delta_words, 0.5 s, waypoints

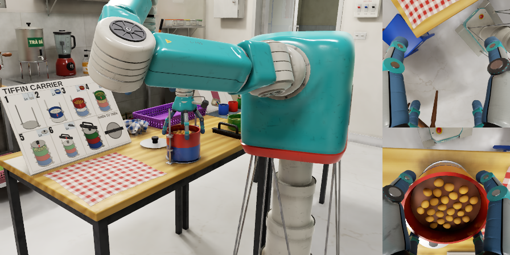R -21 367 1177, 2 100 -3, -99 1 -13, 121, tips 0 -62 125, 61 0 125, 0 72 123, -73 0 122. L -111 145 839, 0 100 1, 40 -1 92, 126, tips 0 73 123, 73 0 123, 0 -73 123, -73 0 123. Base. Camera 469, 0 29 96, 100 0 0

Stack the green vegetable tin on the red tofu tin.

R right 0 open 5t500489498i510500498m500501501r499500501 L right 0 B500500500
